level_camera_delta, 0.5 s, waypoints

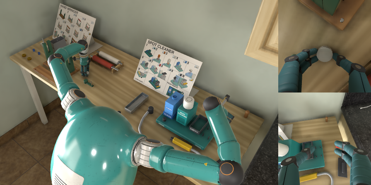R 411 968 860, 46 77 45, 70 0 -72, 51, tips 0 -35 145, 12 34 146, -12 34 146. L -378 1202 1473, -2 100 -1, 16 1 99, 37, tips 0 29 146, 12 -27 146, -12 -24 147. Base. Camera 1219, 0 69 72, 100 0 0

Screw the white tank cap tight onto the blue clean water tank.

R500500500500500500501t500500500i500500500m500500500 L547462469500497500480t500472489i500522494m500520493
